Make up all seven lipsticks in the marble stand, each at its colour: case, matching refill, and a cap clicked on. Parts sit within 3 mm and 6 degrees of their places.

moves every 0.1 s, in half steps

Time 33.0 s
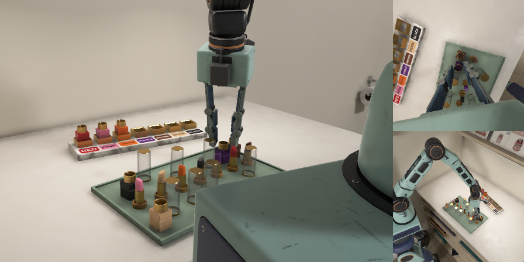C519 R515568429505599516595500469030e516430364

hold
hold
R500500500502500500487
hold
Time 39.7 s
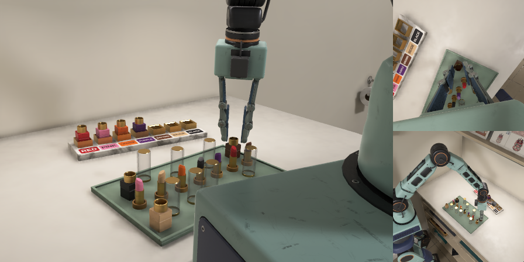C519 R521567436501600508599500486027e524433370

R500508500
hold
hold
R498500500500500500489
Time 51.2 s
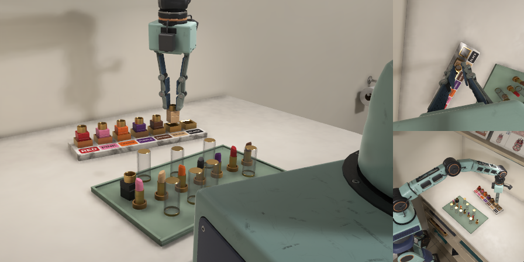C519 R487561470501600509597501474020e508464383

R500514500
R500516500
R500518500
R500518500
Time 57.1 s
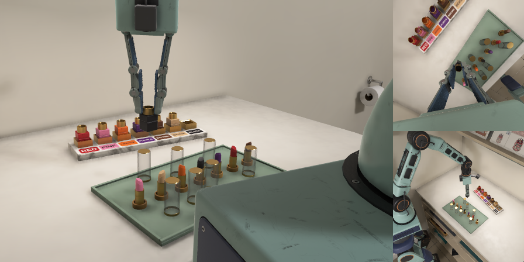C519 R480545414499600508600501501020e509420346

R529496605500510500500e490540556
R527502603502510500500e492544558
R529506603502510500500e498548562
R529510603502510500500
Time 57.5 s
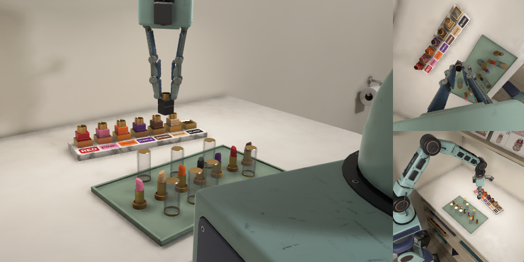C519 R486545437500600508600500494020e508430359

R529514605502512500500
R527518601502512500500
R527522601502510500500
R527530601502510500500
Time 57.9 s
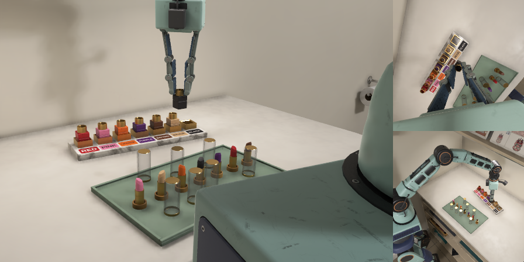C519 R493549460501600507599500485020e509446375

R525536595502510502500
R518544571504508502500
R511544546
R503532522
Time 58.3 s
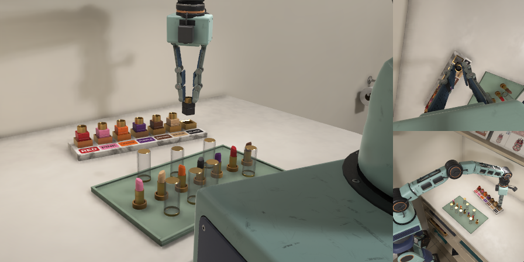C519 R497558475501600508598500480020e513466386

R500520508502500500500
hold
hold
R498498500
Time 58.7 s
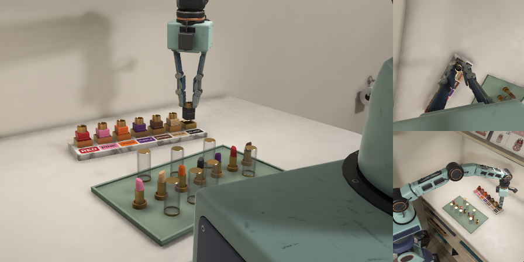C519 R497561476501600508598501480020e514468387

hold
hold
hold
R500504500500504500500
R500508500500506500500
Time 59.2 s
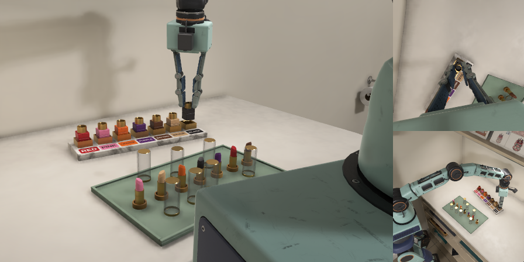C519 R497561476501600509597501478020e513468387

R500514500
R500516498
R500518498
R500518500
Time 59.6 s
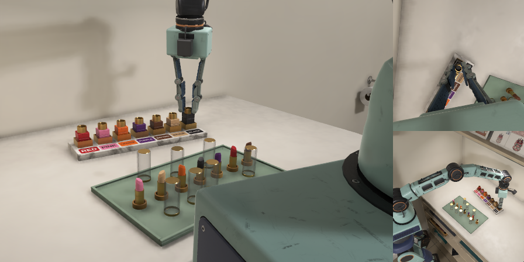C519 R497565476501600509597501477020e513469387

R500514502
R500508500
R500504500
hold
hold
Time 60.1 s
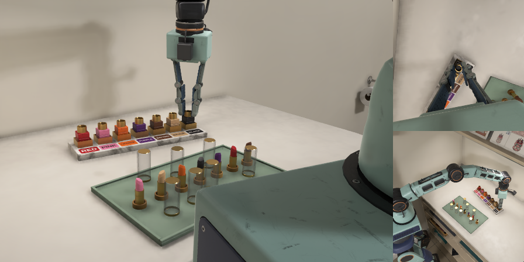C519 R497566476501600509597501477020e513471388

R500502500500500500507
hold
hold
hold
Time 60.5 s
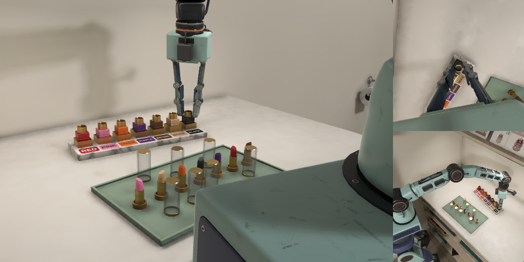C519 R497566476501600509597501477027e513471388

R500486498500498500500
R502466492498492500500
R509448476498482500500
R523442449498472500500
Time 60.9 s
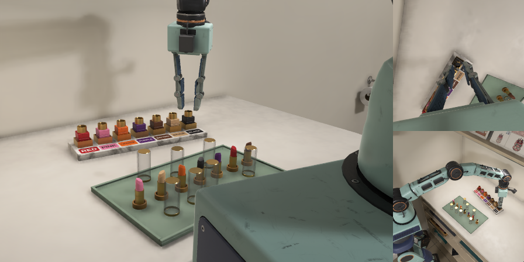C519 R498560474501600508599500484027e514464386

R530448427496466500500
R534466415494466498500
R537484411494466498495
R537494407494466498500
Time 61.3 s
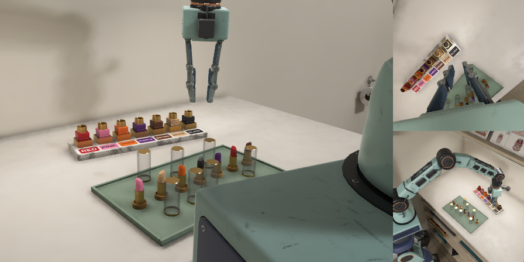C519 R505552456499600506600500510026e518442375

R539502407494466498500
R537512405494466498500
R537518407494466498500
R535520409494466498500
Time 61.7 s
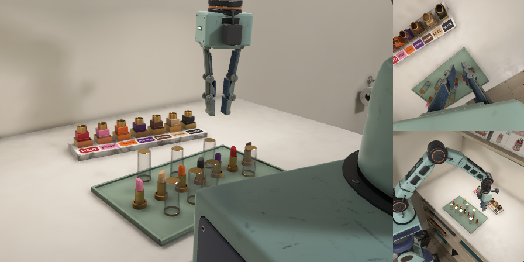C519 R513554436499600503594499535022e524429366

R532522419494470500500
R526524435496476500500
R519522455496484498500
R509516476
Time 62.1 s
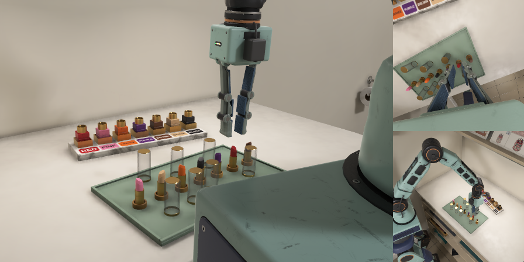C519 R519559422500600501585500552022e528424362

R502510492
hold
R500502500500500500500
hold
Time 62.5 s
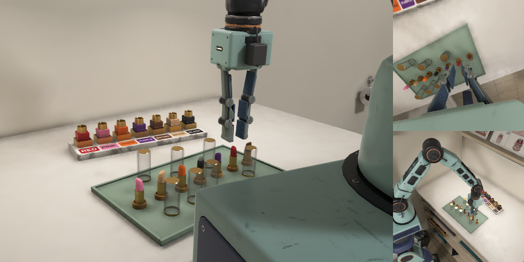C519 R519560421500600500585500553022e528425362

hold
hold
R500510500
R500524500
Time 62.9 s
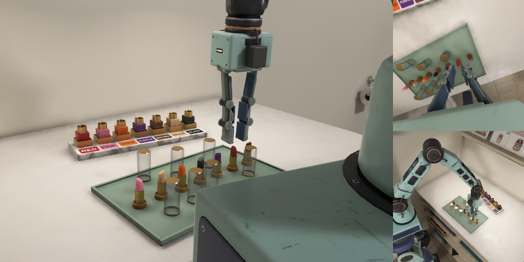C519 R520562420500600500585500553022e528425363

R500540500
R500550502
R500544500
R500530500
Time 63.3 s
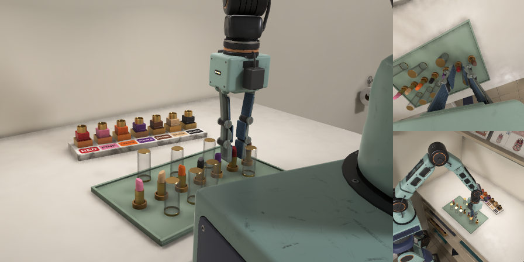C519 R519571421500600500585500553022e527430368

R500516498
R500508500
hold
hold
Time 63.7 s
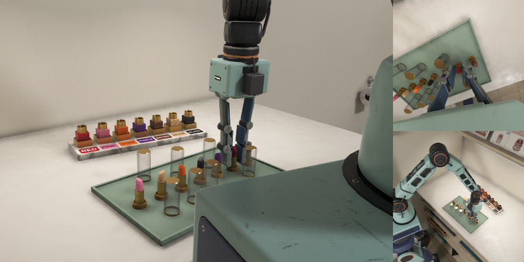C519 R519573421500600500585500553022e527432369

R500500500500500500490
hold
hold
hold
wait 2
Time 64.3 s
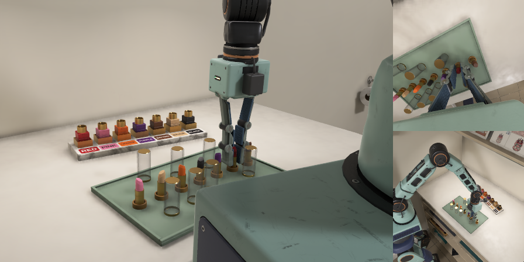C519 R519573421500600500585500553014e527432369

R500474500
R498446500
R488422504
R472416509
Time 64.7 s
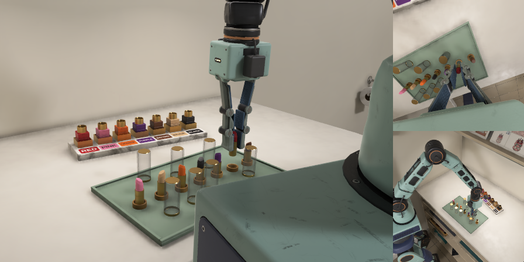C519 R518563421500600500585500553014e527426364

R440432518
R415458523
R399478527
R395488529
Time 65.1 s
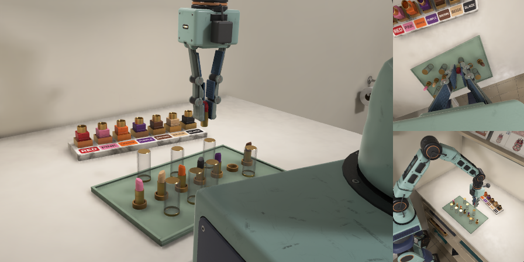C519 R502551425500600500585500553014e521425360

R395496529
R393498529
R397502529
R397506529
